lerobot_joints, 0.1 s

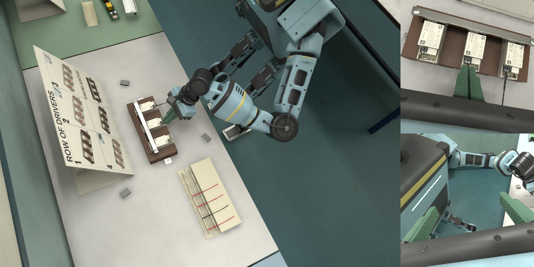R joints 88 30 -26 113 -51 88 -26, 367 -78 348, -44 82 -35, 89 44 -10, 110. L joints 71 44 -45 115 -143 86 48, 571 241 53, 56 -3 -83, -4 -100 1, 1. Torso joints 382. Base. Camera 772 707 1005, -27 -34 -90, -88 46 9
{"right_j1.pos": 88.4, "right_j2.pos": 30.3, "right_j3.pos": -26.4, "right_j4.pos": 112.7, "right_j5.pos": -51.4, "right_j6.pos": 87.6, "right_j7.pos": -26.2, "right_grip.pos": 100, "left_j1.pos": 71.2, "left_j2.pos": 43.8, "left_j3.pos": -45.5, "left_j4.pos": 114.9, "left_j5.pos": -143.4, "left_j6.pos": 85.9, "left_j7.pos": 47.6, "left_grip.pos": 1, "t1.pos": 382.5, "forward.pos": 0.0, "left.pos": 0.0, "turn_left.pos": 0.0}

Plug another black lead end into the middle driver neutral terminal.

{"right_j1.pos": 88.4, "right_j2.pos": 30.3, "right_j3.pos": -26.4, "right_j4.pos": 112.6, "right_j5.pos": -51.4, "right_j6.pos": 87.6, "right_j7.pos": -26.2, "right_grip.pos": 100, "left_j1.pos": 71.1, "left_j2.pos": 43.8, "left_j3.pos": -45.5, "left_j4.pos": 115.0, "left_j5.pos": -143.3, "left_j6.pos": 86.0, "left_j7.pos": 47.7, "left_grip.pos": 15, "t1.pos": 382.5, "forward.pos": 0.0, "left.pos": 0.0, "turn_left.pos": 0.0}
